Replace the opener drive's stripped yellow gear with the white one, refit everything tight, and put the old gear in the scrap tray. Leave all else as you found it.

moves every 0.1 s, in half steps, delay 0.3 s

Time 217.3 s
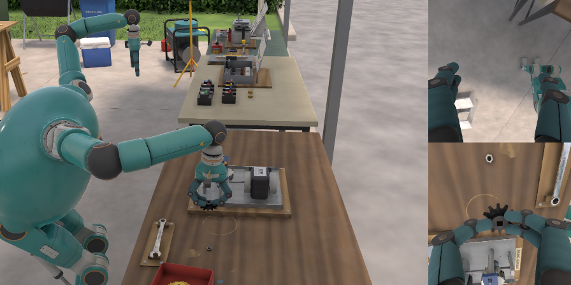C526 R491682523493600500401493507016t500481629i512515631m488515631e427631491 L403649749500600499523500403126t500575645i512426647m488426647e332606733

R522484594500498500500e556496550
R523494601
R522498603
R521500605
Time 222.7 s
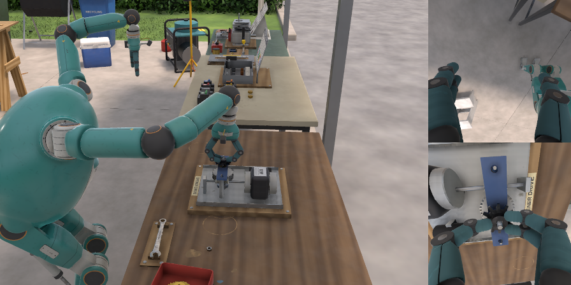C526 R502677577493600501401493508017t500481629i512515631m488515630e456634523 L403649749500600499523500403126t500575645i512426647m488426647e332605733

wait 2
R501500503t500508497i500492496m500492496
Rt500503499i500496499m500496499
Rt500499500i500501500m500501500
Rt500498500i500502500m500502500
Rt500497500i500503500m500504500
Rt500496500i500504500m500504500
Rt500494500i500509500m500508500
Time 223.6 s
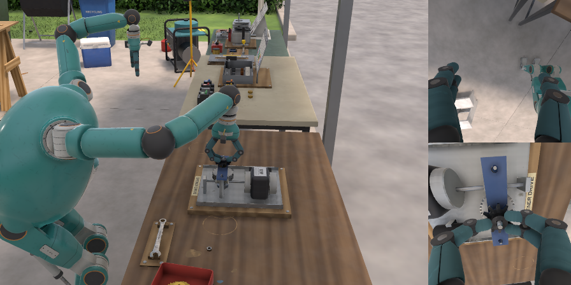C526 R502677577493600501401493508018t500480629i512515631m488515631e456634523 L403649749500600499523500403126t500575645i512426647m488426647e332605733

hold
Ri500505500
hold
hold
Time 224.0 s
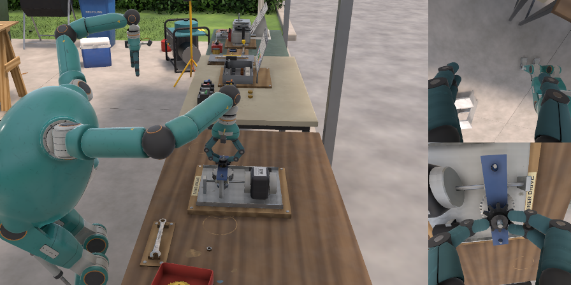C526 R502677577493600501401493508029t500475629i512522631m488521631e456634524 L403649749500600499523500403126t500575645i512426647m488426647e332605733

Rt500501500
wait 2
R500488500t500501500
R500474500501498498500
R500462500
R499458497499500497500t500504500i500495499m500495499
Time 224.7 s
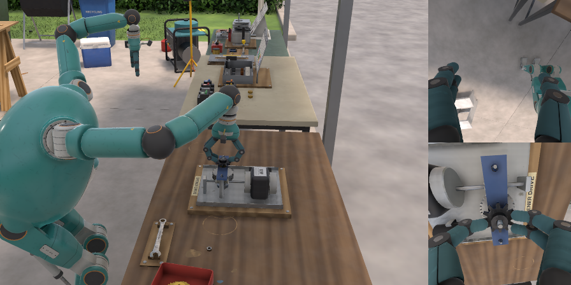C526 R502677577493600501401493508034t500474629i512525631m488524631e456634523 L403649749500600499523500403126t500575645i512426647m488426647e332605733

R499464488499504497500t500505500
R496476471498508499500i500495500m500495500
R493486444500512500500t500503500i500495500m500495500
R489490420498514499500t500502500
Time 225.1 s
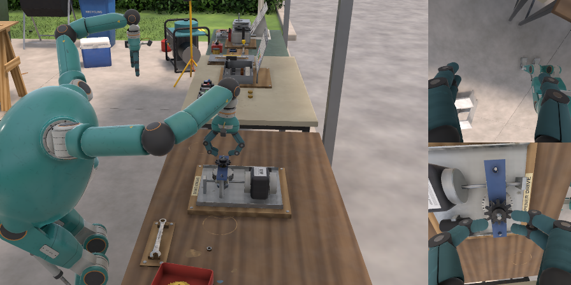C526 R502670577494600501400494507032t500475629i512524631m488524631e456631524 L403649749500600499523500403126t500575645i512426647m488426647e332605733

R488494404498518499500t500502500
R486498398498520499500t500499500e450492432
R487500397499522497500t500503498i500496499m500497499
R487500397499522497500t500501500i500499500m500499500
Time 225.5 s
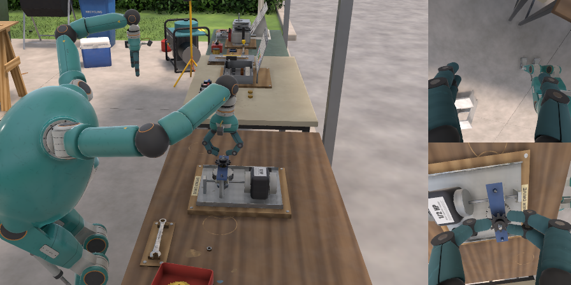C526 R500666566495600500401495516021t500480629i512518631m488518630e451630517 L404649749499600499523499403126t500575645i512426647m488426647e332605733

R486500394500522500500t500505499i500497499m500497499
R487500397500520500500t500501501i500501501m500501501
R487500397498520499500
R487500397498522499500
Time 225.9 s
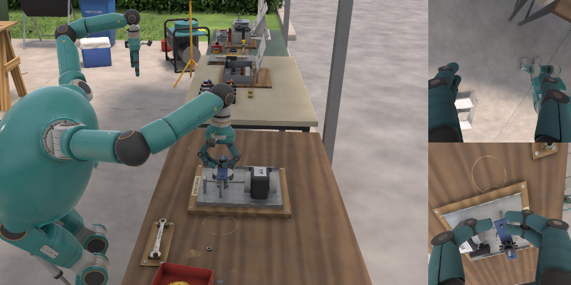C526 R498666543497600500405497531017t500482629i512515630m488515630e440629502 L403649749500600499523499403126t500575645i512426647m488426647e332605733

R487506397498522499500i500501500m500501500
R487514401498522499500
R489530415498522499500
R490548431498524499500
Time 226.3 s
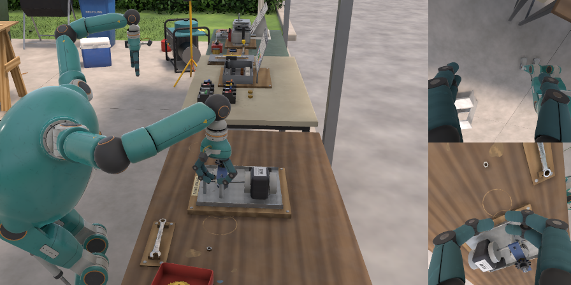C526 R495666520497600501411497546016t500483629i512516631m488516631e430629493 L403649749500600499523499403126t500575645i512426647m488426647e332605733

R494572451499522497500
R495588469499522497500
R498588486498518499500
R500578496499514497500
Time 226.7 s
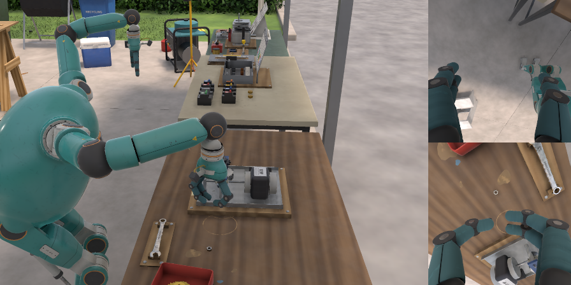C526 R492672502498600500420498561016t500483629i512516631m488516631e421629488 L403649749500600499523499403126t500575645i512426647m488426647e332605733

R499560502
R497536501
R500516500
R500504500500502500500
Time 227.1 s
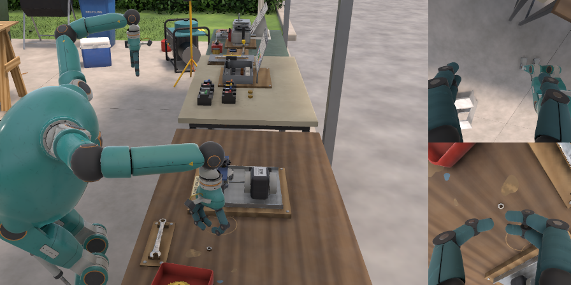C526 R492691497500600500430500571016t500483629i512516631m488516631e418630486 L403649749500600499523500403126t500575645i512426647m488426647e332605733

hold
hold
R500508500
R500520500500502500500
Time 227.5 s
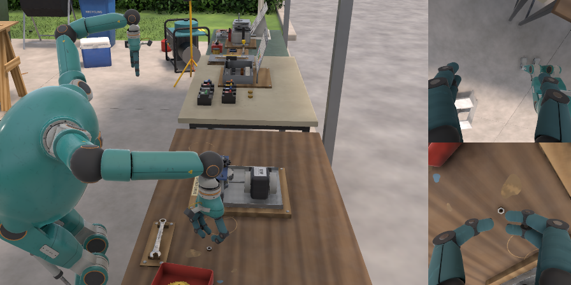C526 R492696497500600500431500572016t500483629i512516631m488516631e418630486 L403649749500600499523500403126t500575645i512426647m488426647e332605733

R498536499
R498546499500502500500
R497538501
R499524502
